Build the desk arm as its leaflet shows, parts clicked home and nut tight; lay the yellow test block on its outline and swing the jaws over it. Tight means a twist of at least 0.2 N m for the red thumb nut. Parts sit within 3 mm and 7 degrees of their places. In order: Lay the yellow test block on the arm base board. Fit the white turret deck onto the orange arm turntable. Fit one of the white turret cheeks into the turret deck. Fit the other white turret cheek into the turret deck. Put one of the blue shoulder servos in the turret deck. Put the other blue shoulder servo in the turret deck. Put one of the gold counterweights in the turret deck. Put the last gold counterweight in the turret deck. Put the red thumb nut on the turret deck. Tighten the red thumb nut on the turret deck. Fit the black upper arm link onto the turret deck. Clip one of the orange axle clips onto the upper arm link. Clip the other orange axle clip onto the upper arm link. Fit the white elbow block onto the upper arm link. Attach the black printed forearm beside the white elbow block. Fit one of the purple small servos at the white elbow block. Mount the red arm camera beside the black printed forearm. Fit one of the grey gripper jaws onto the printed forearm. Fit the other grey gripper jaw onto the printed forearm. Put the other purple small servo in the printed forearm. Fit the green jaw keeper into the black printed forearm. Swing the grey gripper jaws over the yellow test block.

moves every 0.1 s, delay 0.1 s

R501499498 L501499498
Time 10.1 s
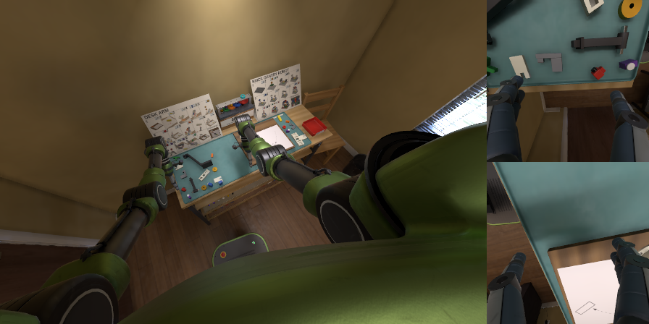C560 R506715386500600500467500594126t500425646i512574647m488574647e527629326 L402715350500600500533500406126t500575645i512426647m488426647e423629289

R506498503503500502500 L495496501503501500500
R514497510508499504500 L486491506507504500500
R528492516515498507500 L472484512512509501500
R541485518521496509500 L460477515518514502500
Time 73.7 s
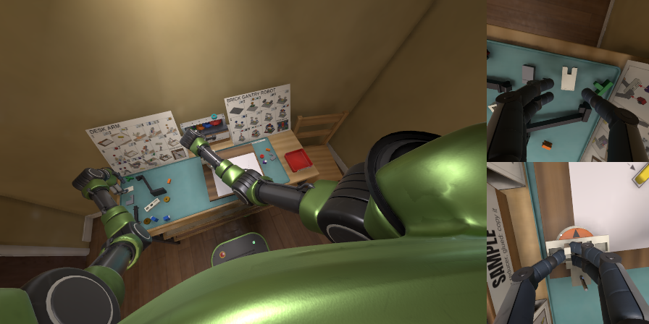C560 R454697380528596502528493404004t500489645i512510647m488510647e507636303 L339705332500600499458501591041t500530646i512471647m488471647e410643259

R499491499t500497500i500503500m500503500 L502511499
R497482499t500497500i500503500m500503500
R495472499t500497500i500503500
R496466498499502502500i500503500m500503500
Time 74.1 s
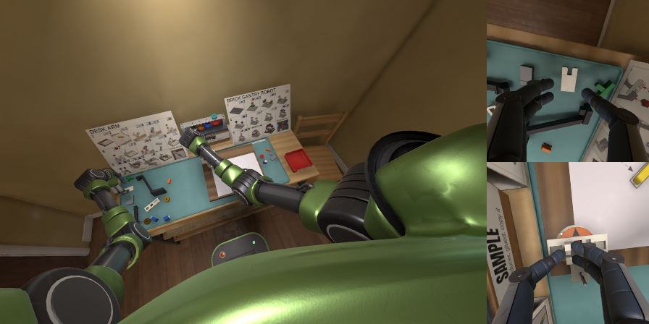C560 R453693379528596502528494404011t500485645i512514647m488514647e507636303 L339708332500600498458502591041t500530646i512471647m488471647e411643259

R502467494493511508500
R510473490485521516500t500498501
R519484486477533523500i500501500m500501500
R526493483472542528500i500501500m500501500
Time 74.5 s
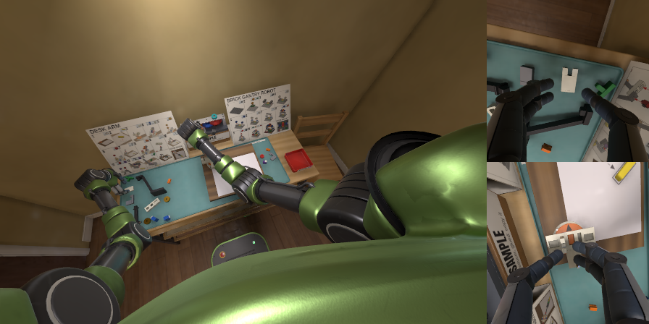C560 R454685377515598487513485402015t500483646i512516647m488516647e509636305 L339709332500600498458502591041t500530646i512471647m488471647e411643259

R528499482469548529500t500499500
R529502481467551528500i500501500m500501500
R528503481465553526500
R527504481464553524500t500499500i500501500m500501500
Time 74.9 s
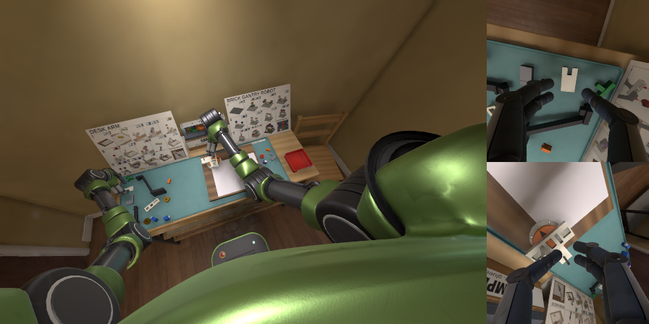C560 R461685370471586459473452417017t500482646i512517647m488517647e521640307 L339709332500600498458502591041t500530646i512471647m488471647e410643259

R526504482462554522500
R525505482461553519500t500499500m500501500
R525505481459553517500
R524505480458552516500t500499500i500501500
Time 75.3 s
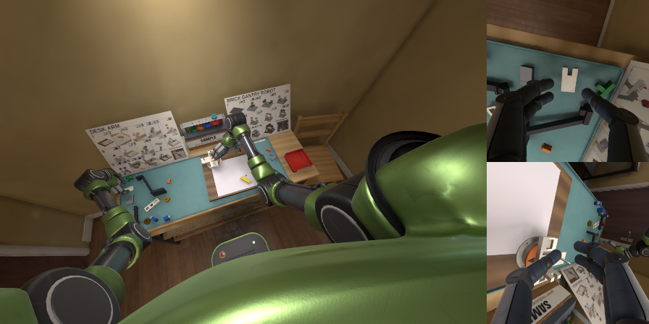C560 R467686365429558459453418466019t500481646i512517647m488517647e533646302 L339709332500600498458502591041t500530646i512471647m488471647e410643259

R523505480456551514500
R523504480454549513500m500501500
R522505479452547512500
R522505478450545512500t500499500i500501500
